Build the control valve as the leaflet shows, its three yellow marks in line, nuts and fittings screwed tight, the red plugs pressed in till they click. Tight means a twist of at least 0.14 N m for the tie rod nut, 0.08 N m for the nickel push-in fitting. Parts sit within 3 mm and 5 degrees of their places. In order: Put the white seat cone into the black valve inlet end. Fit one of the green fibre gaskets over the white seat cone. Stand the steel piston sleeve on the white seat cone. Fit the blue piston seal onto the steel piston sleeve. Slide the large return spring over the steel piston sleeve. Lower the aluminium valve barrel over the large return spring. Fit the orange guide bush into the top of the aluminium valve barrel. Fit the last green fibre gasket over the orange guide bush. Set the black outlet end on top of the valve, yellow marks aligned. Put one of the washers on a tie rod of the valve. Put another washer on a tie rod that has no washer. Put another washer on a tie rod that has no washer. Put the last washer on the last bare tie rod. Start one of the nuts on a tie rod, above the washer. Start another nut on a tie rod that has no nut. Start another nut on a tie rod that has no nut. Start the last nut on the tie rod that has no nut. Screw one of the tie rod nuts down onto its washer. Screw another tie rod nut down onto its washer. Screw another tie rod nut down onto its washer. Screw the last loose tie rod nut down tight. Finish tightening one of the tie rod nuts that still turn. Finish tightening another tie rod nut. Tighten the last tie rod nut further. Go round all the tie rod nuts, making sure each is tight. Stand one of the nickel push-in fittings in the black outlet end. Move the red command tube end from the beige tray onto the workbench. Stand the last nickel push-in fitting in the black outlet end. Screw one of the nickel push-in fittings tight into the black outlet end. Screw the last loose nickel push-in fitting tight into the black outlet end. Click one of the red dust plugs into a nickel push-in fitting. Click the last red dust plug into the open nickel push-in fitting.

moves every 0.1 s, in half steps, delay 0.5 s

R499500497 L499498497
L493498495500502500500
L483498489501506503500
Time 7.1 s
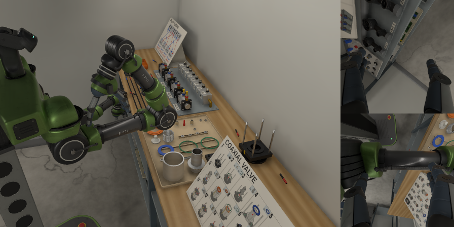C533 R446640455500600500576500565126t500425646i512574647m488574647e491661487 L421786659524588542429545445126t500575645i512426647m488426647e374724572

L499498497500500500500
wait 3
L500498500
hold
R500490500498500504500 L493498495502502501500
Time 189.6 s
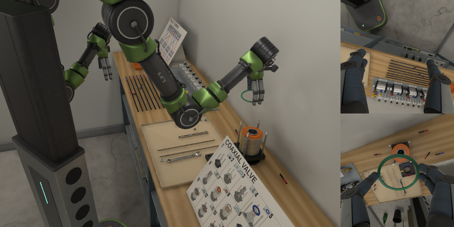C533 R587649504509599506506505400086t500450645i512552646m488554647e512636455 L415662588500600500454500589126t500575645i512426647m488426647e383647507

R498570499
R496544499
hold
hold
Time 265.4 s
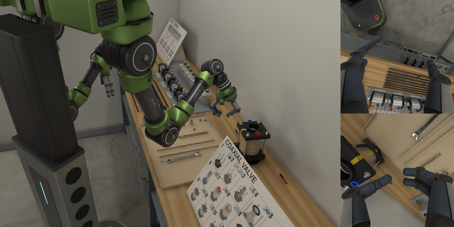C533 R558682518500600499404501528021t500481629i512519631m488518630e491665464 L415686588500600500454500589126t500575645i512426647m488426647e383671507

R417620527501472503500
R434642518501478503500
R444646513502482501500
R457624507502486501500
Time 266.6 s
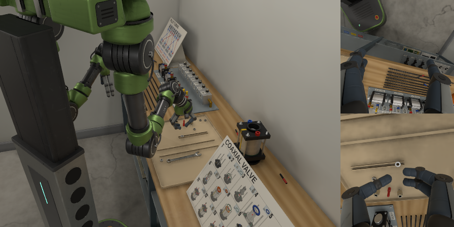C533 R516716539499600499404499473021t500481629i512519631m488518630e474670452 L414686588500600500454500589126t500575645i512426647m488426647e383671507

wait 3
R501500498
hold
hold
R499506497
R499514497
R499530497
R497542497501500498500
R497550497
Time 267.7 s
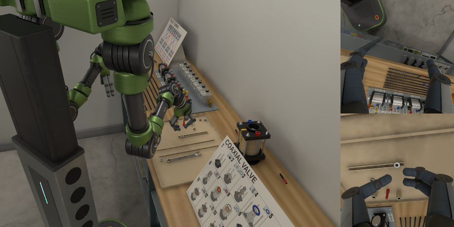C533 R516717539499600500404499472021t500481629i512519631m488518630e474670452 L414686588500600500454500589126t500575645i512426647m488426647e383671507

R498548495
R499538497
R499524497500500500500
hold
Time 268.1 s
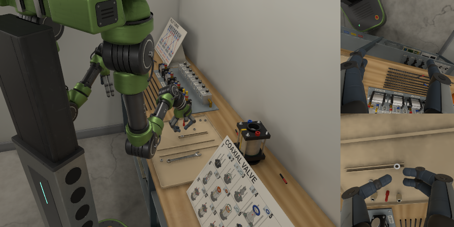C533 R516720539499600500404499472021t500481629i512519631m488518630e474670452 L414686588500600500454500589126t500575645i512426647m488426647e383671507

hold
hold
hold
hold
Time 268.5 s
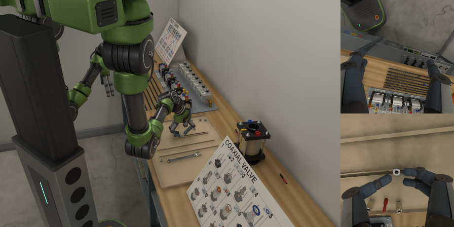C533 R516727539500600500404500472021t500481629i512519631m488518630e474670451 L414686588500600500454500589126t500575645i512426647m488426647e383671507

Rt500499501
hold
hold
R498502499
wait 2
Rt500503501i500495500m500496501
Rt500504500
Rt500505500i500494499m500495500
Rt500505500i500494499m500495499
Rt500504501i500495500m500495500
Rt500504501i500495500m500495500
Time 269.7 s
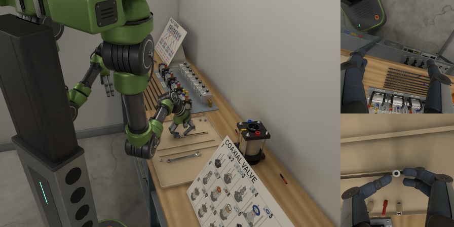C533 R516728539500600500404500473021t500481629i512519631m488518630e474670451 L414686588500600500454500589126t500575645i512426647m488426647e383671507

Rt500504501i500495500m500495500
Rt500499500i500500499m500495500
Rt500501500i500498499m500499500
Rt500503498i500497498m500500499
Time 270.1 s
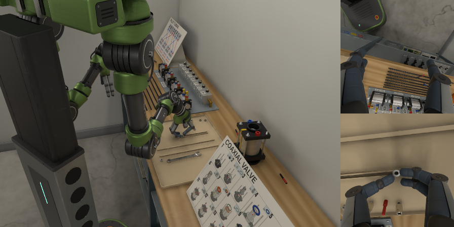C533 R516728539500600500404500473009t500487629i512512630m488512630e474670451 L414686588500600500454500589126t500575645i512426647m488426647e383671507

Rt500504498i500496498m500500498
R499500497m500499499
R499496497
R499490497
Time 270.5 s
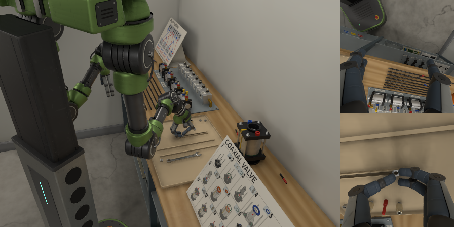C533 R516728539500600500404500473004t500488630i512511632m488507631e474670451 L414686588500600500454500589126t500575645i512426647m488426647e383671507

R499480497
R499468497
R499462497
R499466497
R500472500
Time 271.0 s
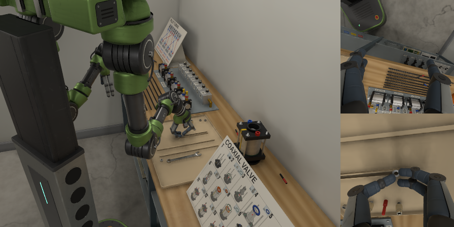C533 R515728539500600500404500473003t500488629i512511631m488506629e474670451 L414686588500600500454500589126t500575645i512426647m488426647e383671507

hold
R500490500
hold
hold
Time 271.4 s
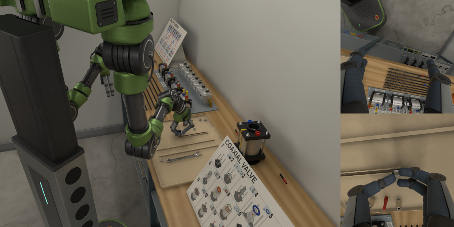C533 R515725539500600500404500473003t500488629i512511631m488506629e474670451 L414686588500600500454500589126t500575645i512426647m488426647e383671507

R499498497
hold
R499496497500502500500
R504480495500508500500
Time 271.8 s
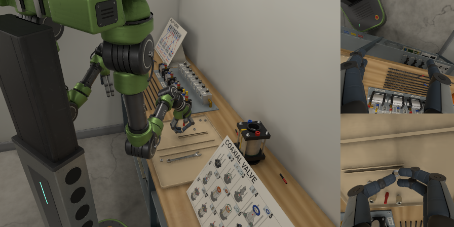C533 R515721539500600500404500473003t500488629i512511631m488506629e474670451 L414686588500600500454500589126t500575645i512426647m488426647e383671507

R509458493503518499500
R520418486510534497500
R528382481520548492500
R535352475532560488500
R538342471544566484500
R542352468548574486500
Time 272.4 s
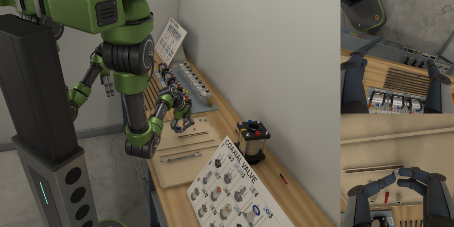C533 R515720539500600500404500473003t500488629i512511631m488506629e474670451 L414686588500600500454500589126t500575645i512426647m488426647e383671507

R546374468548578490500
R551412466553586496500
R556448463556592499500
R561476461561596503500
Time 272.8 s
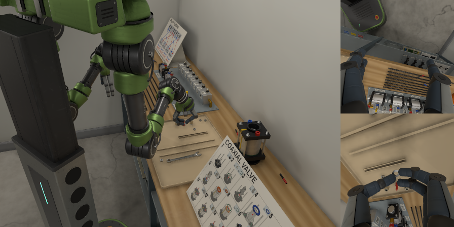C533 R519705537504600508400504495003t500489629i512511631m488506629e474670451 L415686588500600500454500589126t500575645i512426647m488426647e383671507

R561490461563596508500
R561498461563594513500
R563500462562592517500
R563502462561588520500
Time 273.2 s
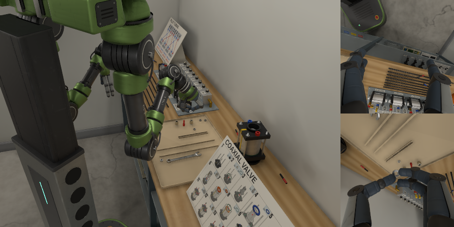C533 R526684533517594529407506536003t500489629i512511631m488506629e474670450 L414686588500600500454500589126t500575645i512426647m488426647e383671507

R563500462560586522500
R563500462561584525500
R563500462562582527500
R563500462563580532500
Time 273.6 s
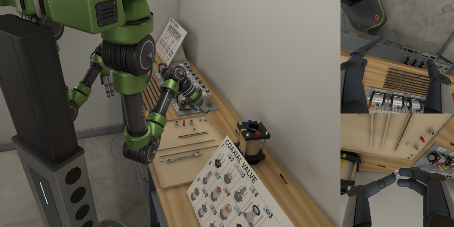C533 R535681529531584544431488572003t500489629i512511631m488506629e473671445 L415686588500600500454500589126t500575645i512426647m488426647e383671507

R563500462561576536500
R563500463561574537500
R563500463561574537500
R564498464558574540500
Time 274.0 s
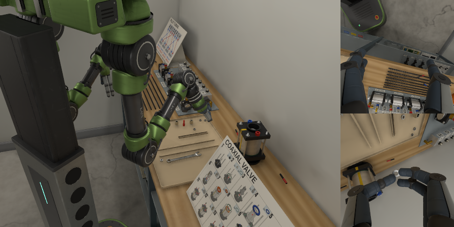C533 R546681523548571552478452585003t500489629i512511631m488506629e473671443 L415686588500600500454500589126t500575645i512426647m488426647e383671507

R564498464555574546500
R564498464552574549500
R564498464551574553500
R564496464548574554500
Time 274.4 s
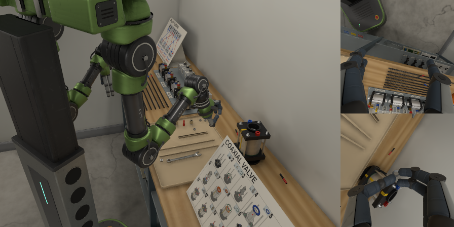C533 R557682517558563552521427564003t500489629i512511631m488506629e474671443 L415686588500600500454500589126t500575645i512426647m488426647e383671507

R564496464548576556500
R564496466545578557500
R566496467543580556500
R566496467539584557500
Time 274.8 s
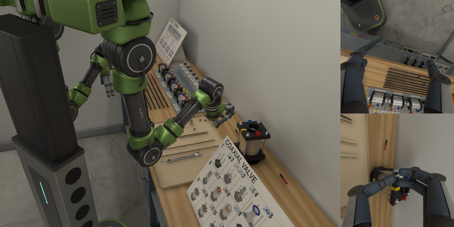C533 R567682512563562547557422525003t500489629i512511631m488506629e478670445 L415686588500600500454500589126t500575645i512426647m488426647e383671507

R564496466534584557500
R555496471523576558500
R547496477513564558500
R539494480503556556500
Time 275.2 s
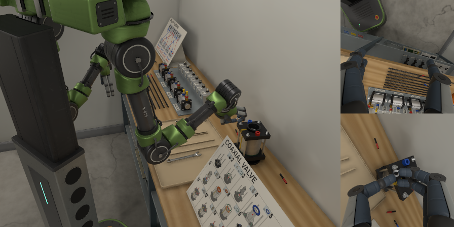C533 R577682507561569538579442479003t500489629i512511631m488506629e486669447 L415686588500600500454500589126t500575645i512426647m488426647e383671507

R536494483497552554500
R534496483496550550500
R533496485496550545500
R532496484496552541500
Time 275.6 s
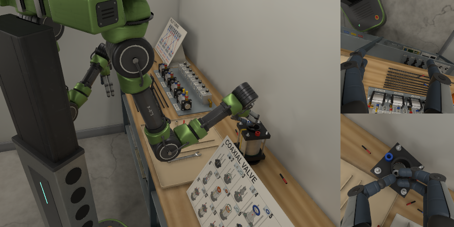C533 R586681502554579528575470440003t500489629i512511631m488506629e496667449 L415686588500600500454500589126t500575645i512426647m488426647e383671507

R534496483495554537500
R539498480493564536500
R544502478493572536500
R542508479493566530500t500503499i500495497
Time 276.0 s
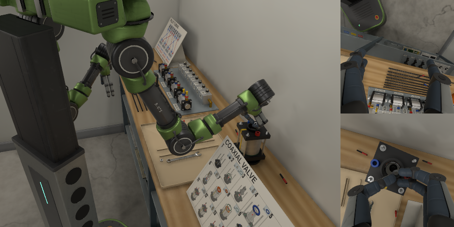C533 R593681499532594515556494417003t500489629i512511631m488506629e509662452 L415686588500600500454500589126t500575645i512426647m488426647e383671507

R532516484494550521500
R517518489496530511500
R507516494498516506500
R501510498
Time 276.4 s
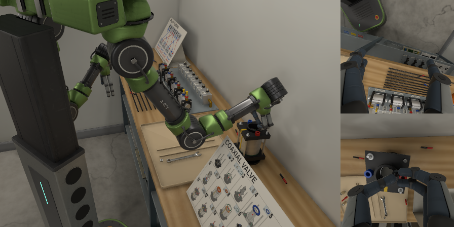C533 R597682496516598507534501406003t500489629i512511631m488506629e518657453 L415686588500600500454500589126t500575645i512426647m488426647e383671507

hold
hold
hold
hold
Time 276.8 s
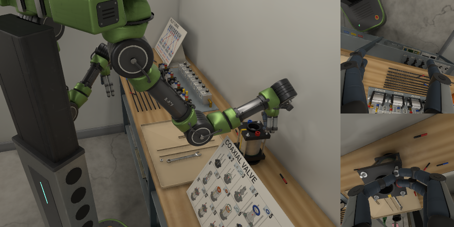C533 R604684493500600500500500400003t500488630i512511631m488506629e524653454 L415686588500600500454500589126t500575645i512426647m488426647e383671507

hold
hold
hold
hold
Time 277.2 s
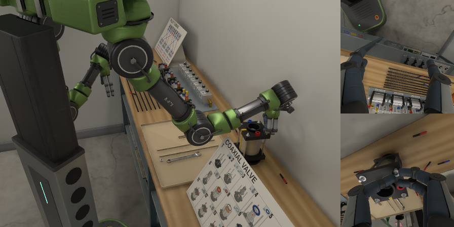C533 R604685493499600499497499400003t500488630i512511631m488506629e524653454 L415686588500600500454500589126t500575645i512426647m488426647e383671507

hold
hold
hold
R496498499
hold
R494496500
R496496500
hold
hold
R497500501498500499500
R496502500
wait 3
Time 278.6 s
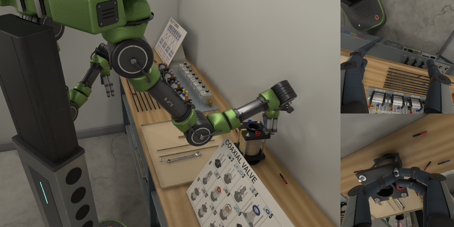C533 R604685493500600499497499400003t500488630i512511631m488506629e523653454 L415686588500600500454500589126t500575645i512426647m488426647e383671507

hold
hold
hold
hold
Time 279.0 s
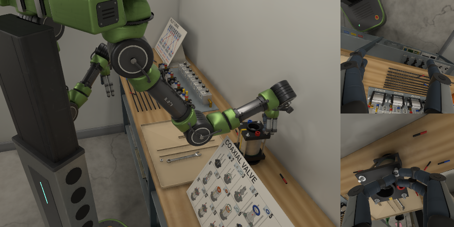C533 R604686493500600499497499400003t500488630i512511631m488506629e523653454 L415686588500600500454500589126t500575645i512426647m488426647e383671507

R498498499
hold
R498500499
R498504499503500499500
R498508499
R498510499t500504498i500496499
R498512499
R496512499
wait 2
Ri500494497
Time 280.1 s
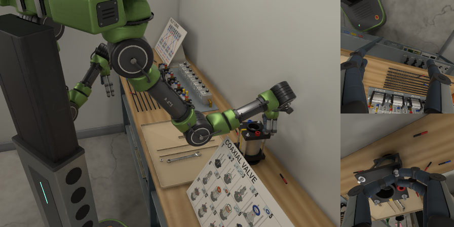C533 R604687493500600499497499400003t500488630i512511631m488506629e523654454 L415686588500600500454500589126t500575645i512426647m488426647e383671507

R498500499
hold
hold
hold
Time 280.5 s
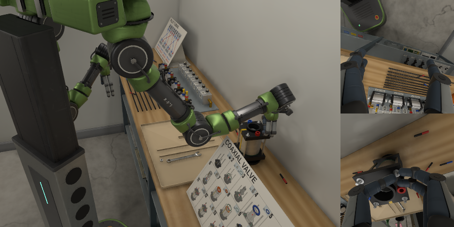C533 R604688493500600500497500400003t500489630i512511632m488506629e522654454 L415686588500600500454500589126t500575645i512426647m488426647e383671507

Rt500502499i500497499
R498496499t500500499i500499500
R498492499t500498500i500502500m500502500
R496486499t500497500i500503500m500503500
R492470505500498500500t500495500i500505500m500505500
R484452515500496500500t500493500i500507499m500510500
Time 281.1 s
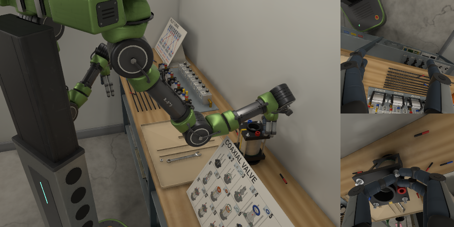C533 R604689493500600500497500400003t500489630i512511632m488506629e522654454 L415686588500600500454500589126t500575645i512426647m488426647e383671507

R465432538500492500500m500509501
R441420561501488498500i500503499m500507501
R413422579501482496500
R390434583501478496500
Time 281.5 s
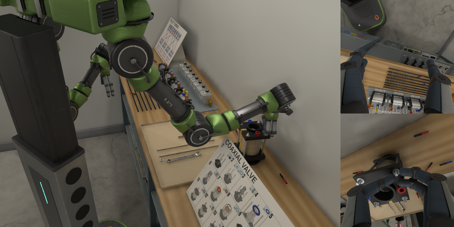C533 R604688493500600500497500400007t500487629i512513632m488508629e522654454 L415686588500600500454500589126t500575645i512426647m488426647e383671507

R366456579502474494500
R348474570504470495500
R339488562504466495500
R334494558506466496500
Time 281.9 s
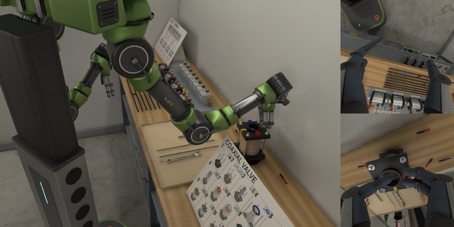C533 R599678499501600500502500400020t500481629i512518631m488517630e522654456 L415686588500600500454500589126t500575645i512426647m488426647e383671507

R332498551508464495500
R331500542509464493500
R331500519512464492500
R330500493512464492500
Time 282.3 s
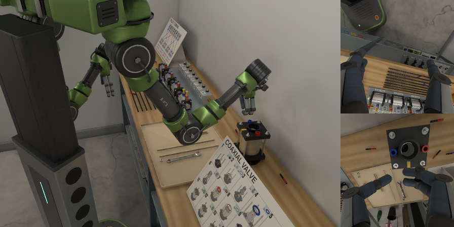C533 R582672510504600501513500401021t500481629i512518631m488518630e514658460 L415686588500600500454500589126t500575645i512426647m488426647e383671507

R331500467512464492500
R331500450511464493500
R332500440508466495500
R337504438508466496500
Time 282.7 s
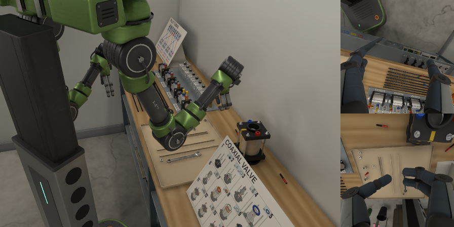C533 R553671520508600506534503406021t500481629i512518631m488518630e499664459 L415686588500600500454500589126t500575645i512426647m488426647e383671507

R350520438504468500500
R369546439499472504500
R397584443493478506500
R424618446486484508500
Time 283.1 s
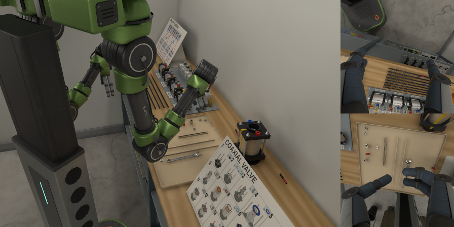C533 R531671517511599513549506413021t500481629i512518631m488518630e482670449 L415686588500600500454500589126t500575645i512426647m488426647e383671507

R444644449481488510500
R454658451479490511500
R460660453479490509500
R462654454482492508500
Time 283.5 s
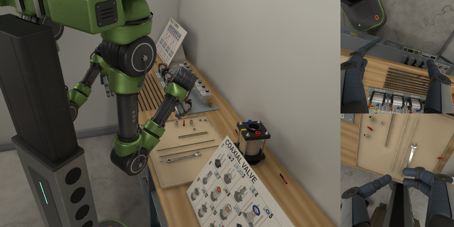C533 R505675507509598517564507424021t500481629i512518631m488518630e465670434 L414686588500600500454500589126t500575645i512426647m488426647e383671507

R468626460485494505500
R475594469490496503500
R484556479
hold
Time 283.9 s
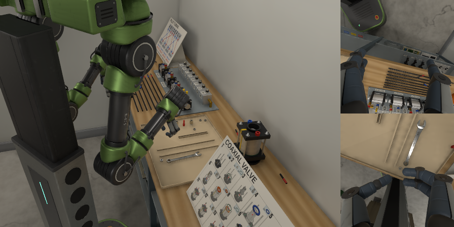C533 R496696499503600508569504428021t500481629i512518631m488518630e454667420 L415686588500600500454500589126t500575645i512426647m488426647e383671507

hold
hold
hold
hold
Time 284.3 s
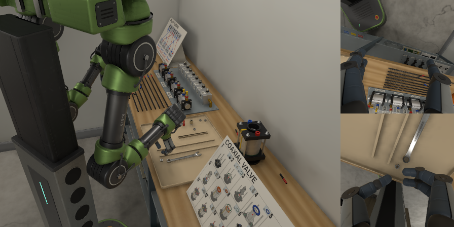C533 R491716493500600500572500430021t500481629i512518631m488518630e450665414 L415686588500600500454500589126t500575645i512426647m488426647e383671507

hold
R500500500
hold
R503500499
R501500498
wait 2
R499500497500506500500i500499499
R499502497500516500500t500503499i500498499m500499500
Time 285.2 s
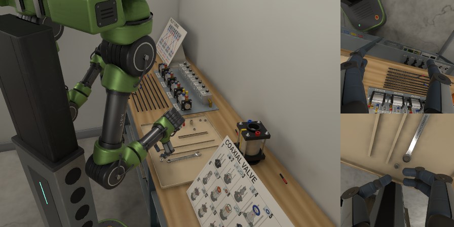C533 R491718493500600500572500430021t500481629i512518631m488518630e449665413 L414686588500600500454500589126t500575645i512426647m488426647e383671507

R497506497500532500500t500501500i500499500m500500501
R495514496500544500500t500502499i500498500m500498500
R495526496502544501500t500500501i500500501m500499500
R495540496502538501500
R495546496502526501500
